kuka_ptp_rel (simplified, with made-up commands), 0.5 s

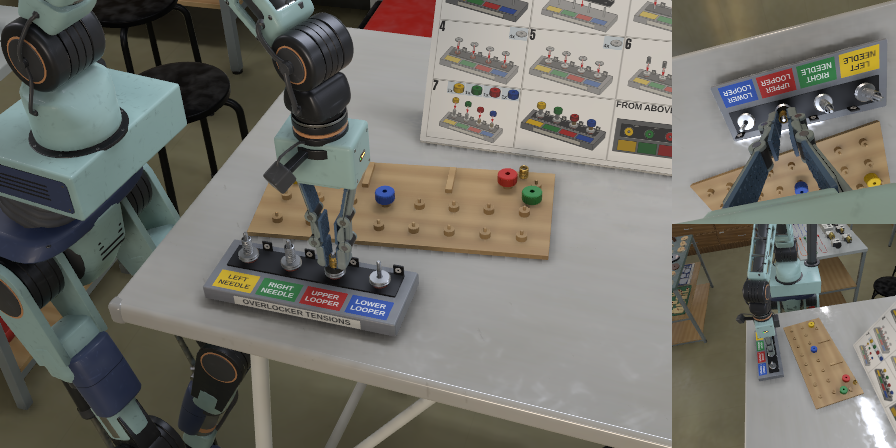R joints 4 26 -8 101 4 53 -112, 508 -88 67, 0 0 -100, -99 -14 0, 12. Torso joints 396. Base. Camera 1003 -885 870, -40 66 -63, 88 46 -8

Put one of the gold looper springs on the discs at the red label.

PTP_REL {A1 0.03, A2 0.30, A3 0.07, A4 0.25, A5 0.04, A6 -0.55, A7 -0.01}
GRIP(8.1)
